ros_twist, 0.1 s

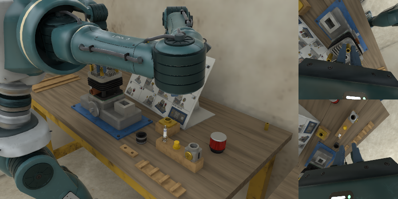R 322 -331 263, 1 0 -100, -60 -80 0, 22. L 311 32 231, -1 0 -100, -70 72 0, 13. Base. Camera -237 -821 619, 61 65 -46, 73 -69 0

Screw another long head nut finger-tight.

right_twist: {linear: {x: 0.000, y: 0.000, z: 0.000}, angular: {x: 0.00, y: 0.00, z: 0.00}}
right_gripper: {position: 0.022}
left_twist: {linear: {x: 0.000, y: 0.000, z: 0.000}, angular: {x: -0.03, y: -0.03, z: -1.55}}
left_gripper: {position: 0.000}
cmd_vel: {linear: {x: 0.000, y: 0.000}, angular: {z: 0.00}}
